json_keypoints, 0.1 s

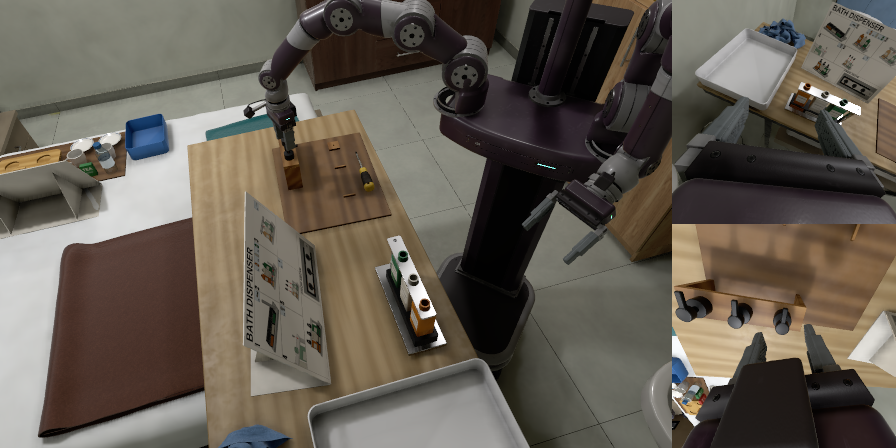R 247 -649 186, 0 0 -100, 43 90 0, 56. L 370 137 324, 75 -37 -55, -44 -90 0, 94. Base. Camera 1046 122 1062, -52 -39 -76, -54 84 -7
{"right": {"points": [247.1, -649.2, 306.5, 230.3, -683.3, 186.6, 262.7, -615.0, 186.4]}, "left": {"points": [279.7, 181.3, 390.0, 345.1, 86.1, 324.3, 395.0, 188.7, 324.2]}, "base": [0.0, 0.0, 0.000]}

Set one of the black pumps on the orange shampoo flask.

{"right": {"points": [246.3, -649.5, 301.3, 229.5, -683.6, 181.4, 262.0, -615.3, 181.3]}, "left": {"points": [279.8, 181.3, 389.8, 345.2, 86.0, 324.3, 395.0, 188.5, 324.2]}}
